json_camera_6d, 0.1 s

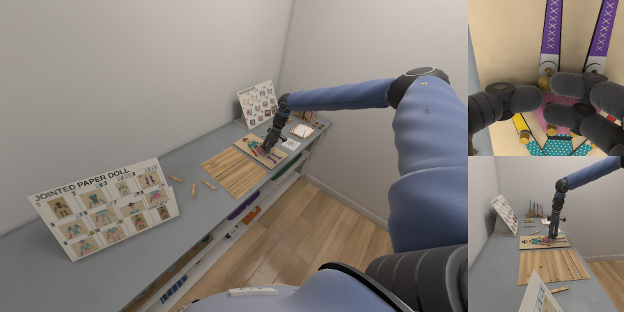R 233 -48 1062, -11 62 77, -73 48 -49, 2, tips 0 -14 159, 15 13 161, -15 8 159. Base. Camera 727, 0 -72 -69
{"arm": {"position": [0.233, -0.048, 1.062], "rotation": [0.675, 0.617, -0.405, -0.730, 0.480, -0.486], "gripper": 0.002, "thumb": [0.000, -0.014, 0.159], "index": [0.015, 0.013, 0.161], "middle": [-0.015, 0.008, 0.159]}, "base": [0.000, 0.000, 0.000]}

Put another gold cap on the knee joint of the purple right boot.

{"arm": {"position": [0.235, -0.044, 1.059], "rotation": [0.675, 0.617, -0.406, -0.731, 0.480, -0.486], "gripper": 0.000, "thumb": [0.000, -0.011, 0.157], "index": [0.015, 0.008, 0.159], "middle": [-0.015, 0.008, 0.159]}, "base": [0.000, 0.000, 0.000]}
